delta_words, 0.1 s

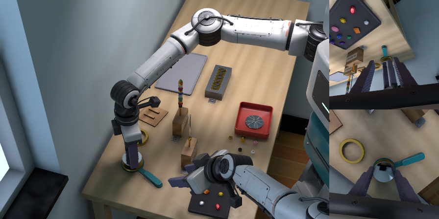R -120 1240 1012, 1 100 0, 28 0 -96, 58. L 26 1149 868, -47 74 48, -71 0 -70, 52. Base. Camera 1279, -1 72 70, 100 2 0

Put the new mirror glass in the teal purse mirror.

R down 8 tipaway 0 close 10 L right 0 B500500500
